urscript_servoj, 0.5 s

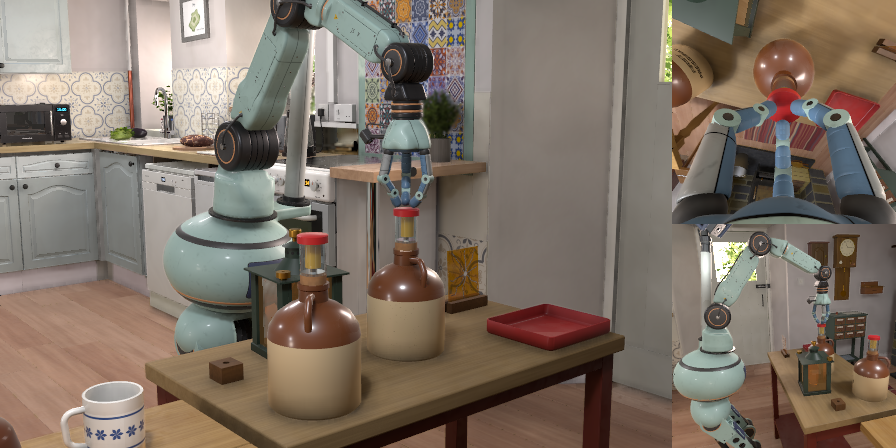R joints 6 22 89 1 62 -76, 514 -49 297, 0 0 -100, 34 94 0, 20, tips 0 -19 147, 16 8 148, -15 7 148. Torso joints 286. Base. Camera 1492 -1214 498, -70 70 -16, 71 71 -1
servoj([0.0971, 0.3875, 1.5550, 0.0164, 1.0759, -1.3277])
rq_move(220)
set_thumb([0.000, -0.019, 0.147])
set_index([0.016, 0.008, 0.148])
set_middle([-0.015, 0.007, 0.148])
set_torso([0.286])
set_base([0.000, 0.000, 0.0000])

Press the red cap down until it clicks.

servoj([0.0984, 0.3800, 1.5532, 0.0177, 1.0848, -1.3293])
rq_move(203)
set_thumb([0.000, -0.026, 0.147])
set_index([0.022, 0.013, 0.147])
set_middle([-0.022, 0.013, 0.147])
set_base([0.000, 0.000, -0.0001])
